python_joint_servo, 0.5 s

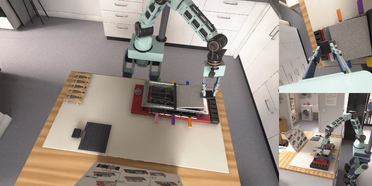R joints -28 26 21 88 -14 49 55, 469 421 176, 25 22 -94, 1 -98 -22, 37. Torso joints 354. Base. Camera 1036 79 892, -57 -5 -82, -13 99 4
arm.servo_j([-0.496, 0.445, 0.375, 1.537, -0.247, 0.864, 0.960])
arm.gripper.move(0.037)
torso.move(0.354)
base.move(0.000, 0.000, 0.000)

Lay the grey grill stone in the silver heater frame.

arm.servo_j([-0.666, 0.591, 0.295, 1.385, -0.412, 1.040, 1.073])
arm.gripper.move(0.027)
